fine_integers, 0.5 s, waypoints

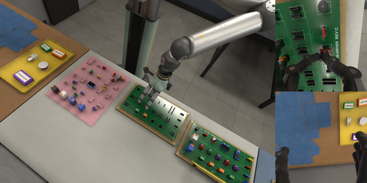R 536 -448 334, 0 0 -100, 0 100 0, 126, tips 0 -75 145, 23 74 147, 0 74 147, -23 74 147. L 363 391 64, 10 -1 -99, -98 16 -10, 1, tips 0 10 145, 23 -79 145, 0 -8 147, -23 -79 145. Base. Camera 795 484 728, -51 -21 -84, -56 82 13
53597,-44752,33389,2,-31398,-10,12610,0,-7531,14509,2303,7364,14674,0,7364,14674,-2303,7364,14674,36282,39115,6371,-19872,23371,-1163,71,0,1037,14463,2303,-7905,14467,0,-804,14658,-2303,-7862,14516,0,0,0

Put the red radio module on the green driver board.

53578,-44780,33384,2,-31394,-23,12610,0,-7528,14510,2303,7360,14675,0,7360,14675,-2303,7360,14675,36154,39197,5159,-19844,23387,-1190,0,0,-201,13834,2303,-7805,14467,0,1172,13661,-2303,-7937,14473,1,-12,-5
